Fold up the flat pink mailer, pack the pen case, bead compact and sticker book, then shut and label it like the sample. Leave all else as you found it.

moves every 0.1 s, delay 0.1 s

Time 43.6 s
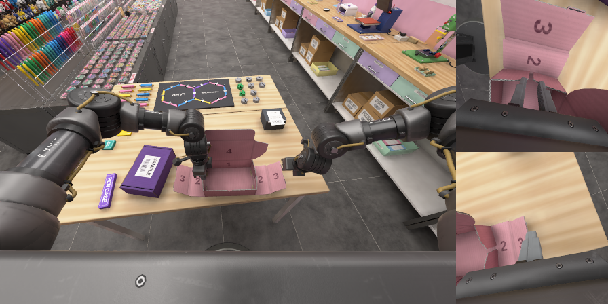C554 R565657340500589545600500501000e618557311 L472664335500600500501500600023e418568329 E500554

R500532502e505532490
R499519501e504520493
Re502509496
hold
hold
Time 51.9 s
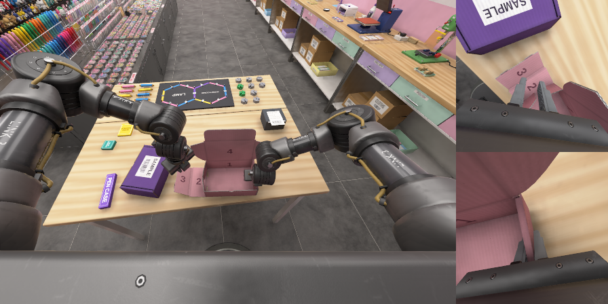C554 R530677340500590544600500501009e581579323 L449649336490596526575490565019e408550328 E500554

L468519510511544511500e455518483
L478528508509538509500e455531478
L487535506508531508500e458543475
L495535504505519505500e473541480
L499531503503509502500e488530487
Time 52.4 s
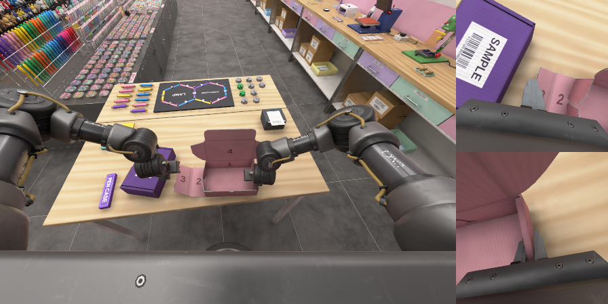C554 R530677340500590544600500501009e581579323 L437661340499589546600499504000e387561319 E500554

L507520502e502516498
L515507501500500500510e513508507
L522495501500500500507e522500513
L526488501499500500518
L527483500
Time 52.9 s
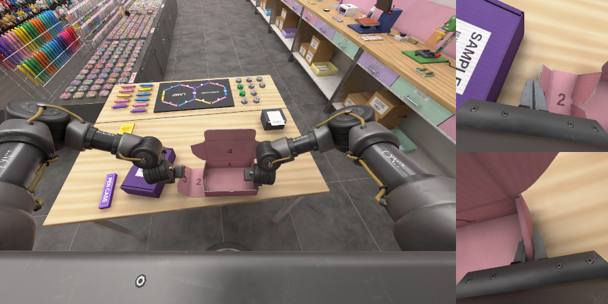C554 R530677340500590544600500501009e581579323 L443666340500588547600501500009e389569318 E500554

L526481501499500500527
L525481501
L526482501500500500524
L526484501
L527484501500500500517
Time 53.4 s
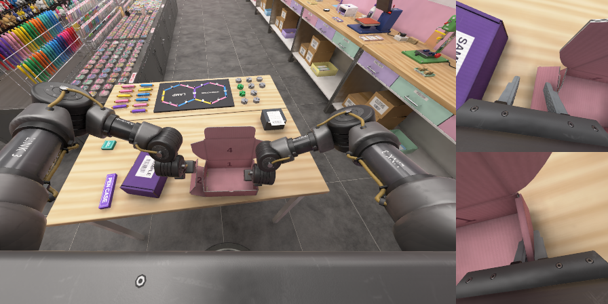C554 R530677340500590544600500501009e581579323 L455657340500588547600500499054e404564326 E500554

L524485501
L520487501e525487507
L516489501e523482507
R499505503 L515490501e524480506
L516496501e523488504
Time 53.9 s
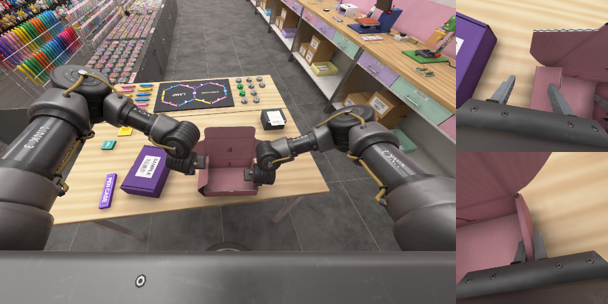C554 R530677340500590544600500501009e581579323 L465649340500588547600501499066e418557330 E500554

L517505501e521498504
L516512501
L514516501
L511519501
L509522501499500500497
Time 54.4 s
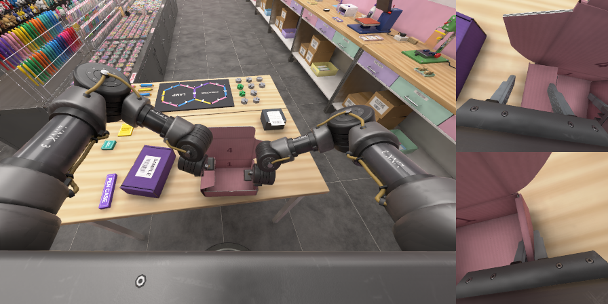C554 R530677340500590544600500501009e581579323 L473654340500588547600501500066e428556331 E500554

L510525501
L511526501500500500496
L509525501
L505524500500500500492
L499522500
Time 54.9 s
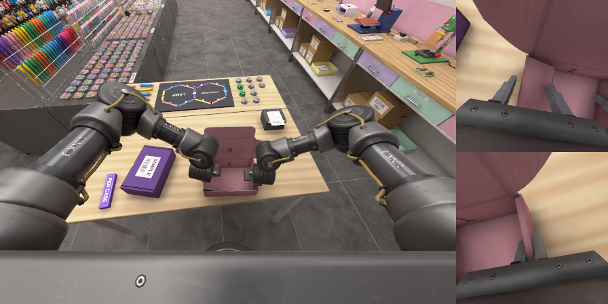C554 R529677340500590543600500501009e581579323 L478667340500588547600500500054e433569330 E500554

L495520501500500500489
L493515501
L492509501499500500486
L494504501
L494502501500500500469
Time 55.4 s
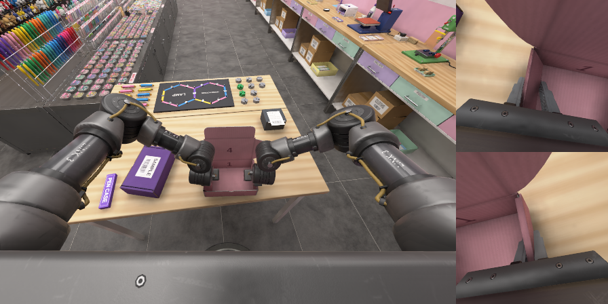C554 R529677340500590543600500501009e581579323 L476673340500589547600500500030e429573328 E500554

hold
L499501501
L501501501
L500501501
hold
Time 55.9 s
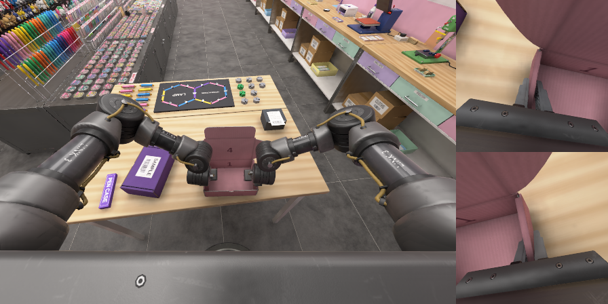C554 R530677340500590544600500501009e581579323 L474673340500588547600500500013e429574328 E500554

L500501500
L500502500
hold
hold
hold
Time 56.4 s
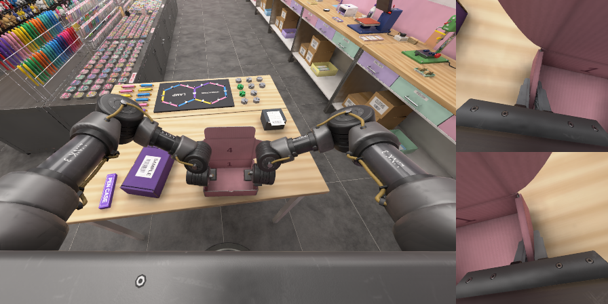C554 R530677340500590544600500501009e581579323 L474673340500588547600500500010e428574328 E500554

hold
hold
hold
hold
hold
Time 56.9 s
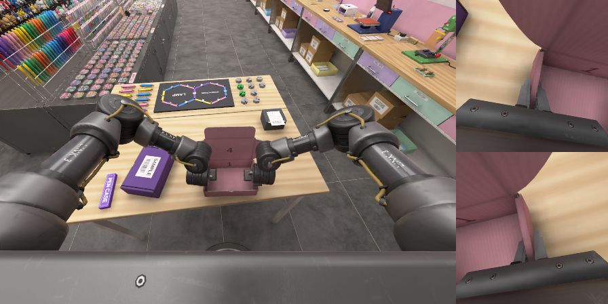C554 R530677340500590544600500501009e581579323 L473673340499588547600500501008e428574328 E500554

L502506501
L502510500
L502514500
L502518500
L502522500e495520495
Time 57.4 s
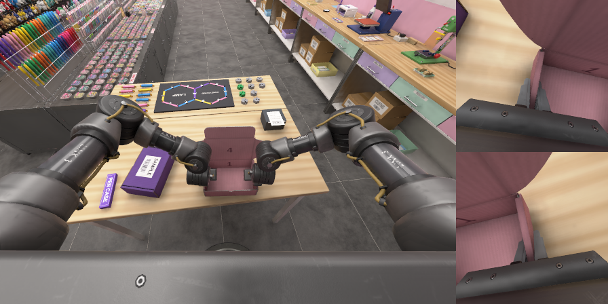C554 R530678341500590544600500501009e581580324 L473674341499588548600500501009e428574329 E500554

L502524500e492521494
L502525500e494518495
R499505503 L502525500e498516495
L502523501
L502520503
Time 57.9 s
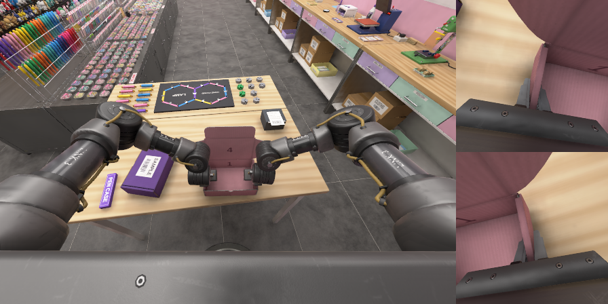C554 R530677341500590544600500500009e581579324 L473677341499590544600501501009e426578328 E500554

L502513503
L502506503
L502505503
hold
hold
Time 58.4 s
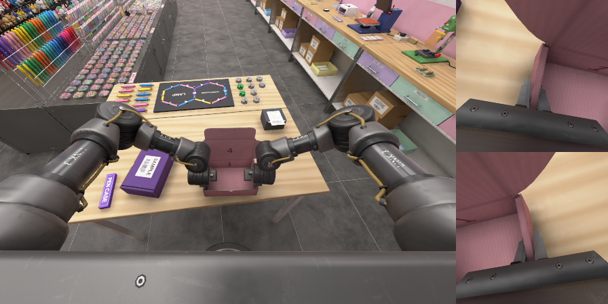C554 R530677340500590544600500500009e581579323 L473677340499590544600501501009e426578327 E500554

hold
R500501502500500500500 L500501502500500500500
hold
hold
R500501500
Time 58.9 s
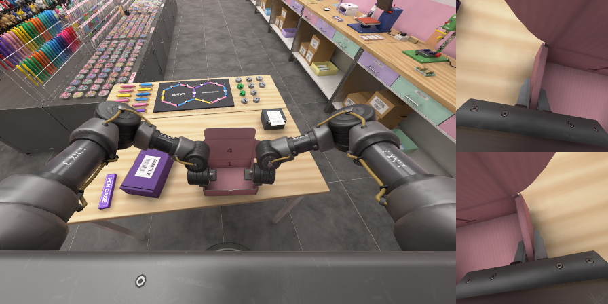C555 R530677340500590543600500500009e581579322 L473677339499590543600501501009e425578326 E500554

R500500500500500500500 L500500500500500500500
hold
R500500500 L500500500
hold
hold
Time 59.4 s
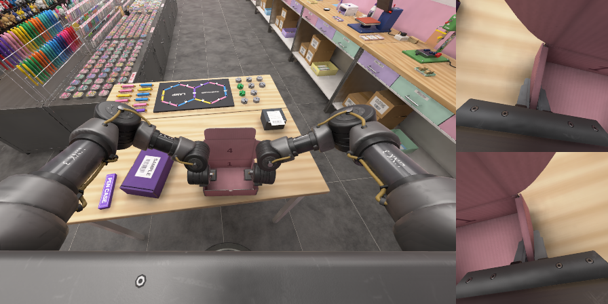C555 R530677340500590543600500501009e581579322 L473677339499590543600500501009e425578326 E500554

R500500500500500500517 L500500500500500500517
R500500500
hold
hold
R500500500501500500500 L500500500501500500500
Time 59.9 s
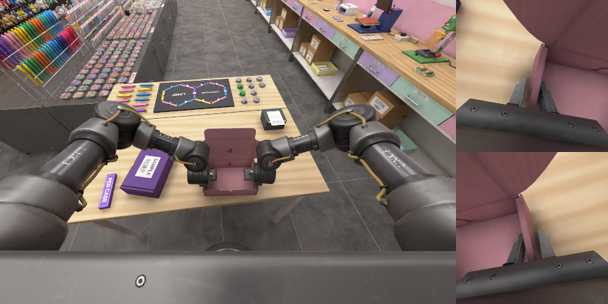C555 R530677340500590543600500501026e582579323 L473677340499590543600500501026e425578327 E500554

R499492501505500500500 L501492501504501500500
R499481502 L502481501505501500500
R499468502 L502468501
R500460500 L500459500
R502458499 L488457497
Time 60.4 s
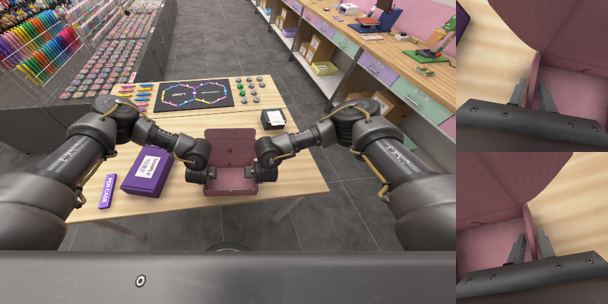C555 R529667340500588547600500501026e581575324 L474667340500588547600500500026e426574328 E500554

R504460500501500500500e498463507 L473461494e482461505
R509467499504494504500e523470500 L462475491498500500500e468467500
R513474497508486508500 L457488489497499500500
R518480495510482511503 L457496489496499500504
R519486496509483511500 L466497491497499500500
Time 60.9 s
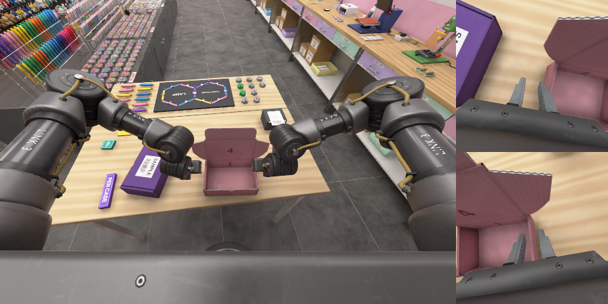C555 R534650339487584552599507513026e592561324 L458653336500589545600500501026e415558329 E500554

R520491497509484510500 L472499492496498500500
R518493498509485509500 L474500493496498500500
R518493499510486509500 L473501494496499500500
R518494499510485510500 L471501494496499500508
R524496498512480513500 L463500493495498499500e456494477
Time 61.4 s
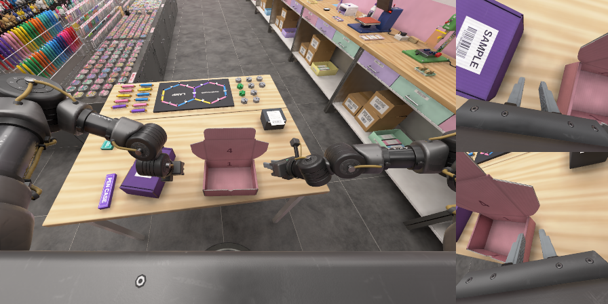C555 R543645337457570557588519543029e635574290 L441653332499592538600500503038e391557321 E500554

R533497497516474517500 L453500492493497499500
R537495500519471519504 L446500491492497499508
R533490506520470519500 L443500491492497499500
R525485513519469519506e498502502 L442500492492497499508
R507481523519467521500 L438501494491497499500
